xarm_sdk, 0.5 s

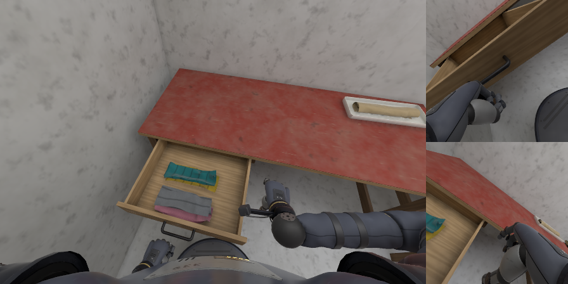R 327 -184 891, 18 1 -98, 95 -25 17, 55, tips 15 -1 125, 15 94 126, 6 44 74, -10 40 66, -22 39 59. L 169 184 667, 7 -8 -99, -96 25 -9, 0, tips 35 -65 102, 21 -42 64, 5 -40 64, -10 -38 59, -22 -38 55. Base. Head 0 54. Camera 123 0 1506, 58 0 -81, 0 -100 0
right.set_servo_cartesian([327.3, -183.5, 891.5, 170.2, -3.2, 75.6])
right.set_gripper_position(485)
right.move_thumb(14.7, -0.9, 124.6)
right.move_index(14.7, 93.9, 125.6)
right.move_middle(6.4, 44.0, 74.3)
right.move_ring(-9.9, 40.1, 65.9)
right.move_little(-21.6, 38.9, 59.3)
left.set_servo_cartesian([168.8, 184.1, 666.5, -174.9, -3.6, -105.0])
left.set_gripper_position(0)
left.move_thumb(34.7, -64.9, 102.2)
left.move_index(20.7, -41.5, 64.0)
left.move_middle(5.4, -39.9, 64.2)
left.move_ring(-10.1, -37.9, 58.5)
left.move_little(-21.9, -37.8, 54.8)
base.move(0.0, 0.0, 0.0)
head.move(0.0, 54.3)

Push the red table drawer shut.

right.set_servo_cartesian([327.7, -185.6, 891.7, 170.1, -3.0, 75.6])
right.move_thumb(14.8, -1.2, 124.5)
right.move_index(14.8, 94.1, 125.6)
right.move_middle(6.3, 43.6, 73.6)
right.move_ring(-9.9, 40.1, 65.7)
right.move_little(-21.2, 38.8, 58.5)
left.set_servo_cartesian([170.0, 181.0, 663.3, -174.9, -3.5, -105.0])
left.move_thumb(34.3, -65.3, 102.0)
left.move_index(20.8, -41.5, 63.9)
left.move_middle(5.4, -40.0, 64.1)
left.move_ring(-10.3, -38.1, 58.4)
left.move_little(-21.6, -37.9, 54.8)
base.move(0.1, 0.0, 0.0)
head.move(-0.1, 54.3)
